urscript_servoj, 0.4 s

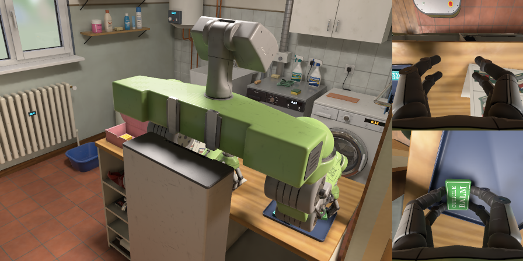R joints -5 36 26 30 36 -112 -77, 651 -151 868, 0 0 -100, -48 88 0, 40, tips 18 -27 147, 18 30 146, -18 28 146, -18 -28 146. L joints 1 -40 94 58 58 -146 -33, 428 201 960, 0 0 -100, 0 100 0, 64, tips 18 40 147, 18 -40 146, -18 -40 147, -18 40 147. Torso joints 746. Base. Camera -532 -392 1739, 70 57 -43, 64 -77 4
servoj([-0.0810, 0.6282, 0.4456, 0.5278, 0.6361, -1.9482, -1.3522]) # right
rq_move(174) # right
set_thumb([0.018, -0.027, 0.147]) # right
set_index([0.018, 0.030, 0.146]) # right
set_middle([-0.018, 0.028, 0.146]) # right
set_ring([-0.018, -0.028, 0.146]) # right
servoj([0.0115, -0.7005, 1.6349, 1.0157, 1.0192, -2.5414, -0.5680]) # left
rq_move(125) # left
set_thumb([0.018, 0.040, 0.147]) # left
set_index([0.018, -0.040, 0.146]) # left
set_middle([-0.018, -0.040, 0.147]) # left
set_ring([-0.018, 0.040, 0.147]) # left
set_torso([0.746])
set_base([0.000, 0.000, 0.0000])

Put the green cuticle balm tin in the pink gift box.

servoj([-0.0758, 0.4354, 0.7399, 0.5933, 0.7792, -2.2026, -1.1628]) # right
rq_move(204) # right
set_thumb([0.018, -0.018, 0.144]) # right
set_index([0.018, 0.016, 0.144]) # right
set_middle([-0.018, 0.015, 0.143]) # right
set_ring([-0.018, -0.015, 0.143]) # right
servoj([-0.1356, -0.5158, 1.4807, 1.0028, 1.0548, -2.5869, -0.7191]) # left
rq_move(124) # left
set_index([0.018, -0.040, 0.147]) # left
set_base([0.000, 0.000, -0.0001])
